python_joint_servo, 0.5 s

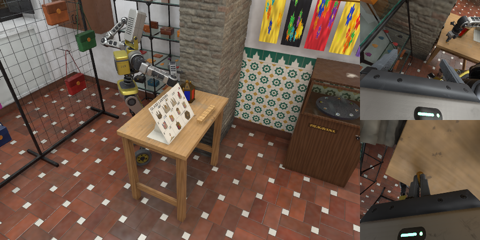R joints 63 38 -78 115 -111 94 75, 371 -119 41, 0 1 -100, -2 -100 -1, 5. L joints 95 133 -40 132 -35 81 -21, 205 335 406, 66 -41 -63, -58 -81 -9, 110. Torso joints 431. Base. Camera -317 -2187 1223, 28 76 -59, 94 -35 -1
right.servo_j([1.100, 0.667, -1.360, 2.001, -1.940, 1.633, 1.305])
right.gripper.move(0.005)
left.servo_j([1.658, 2.320, -0.697, 2.298, -0.610, 1.415, -0.375])
left.gripper.move(0.110)
torso.move(0.431)
base.move(0.000, 0.000, 0.000)

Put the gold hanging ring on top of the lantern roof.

right.servo_j([1.186, 0.730, -1.296, 2.042, -1.816, 1.711, 1.164])
right.gripper.move(0.000)
